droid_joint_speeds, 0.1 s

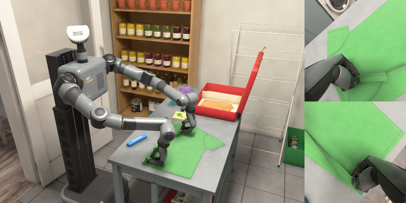R joints 62 28 -59 53 78 -97 33, 580 -160 832, -82 1 -57, 57 0 -82, 0, tips 17 45 121, 25 59 124, 6 58 124, -13 54 121. L joints 64 28 -57 51 68 -85 31, 654 162 843, -61 0 -79, -79 1 61, 0, tips 16 -44 121, 24 -56 124, 6 -56 123, -13 -52 121. Torso joints 652. Base. Camera 1079 -1217 1748, -38 81 -44, 91 41 -2

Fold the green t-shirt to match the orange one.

[-0.01, 0.01, 0.00, 0.02, 0.00, 0.00, 0.00, 1.00, -0.020, -0.140, 0.060, 0.010, 0.080, 0.030, 0.000, 0.040, 0.021, 0.000, 0.030, 0.000, -0.01, -0.02, -0.01, -0.04, -0.01, 0.03, -0.01, 1.00, -0.010, 0.140, 0.060, 0.010, -0.090, 0.030, 0.000, -0.040, 0.010, -0.010, -0.040, 0.000, 0.000, 0.000, 0.000, 0.00]
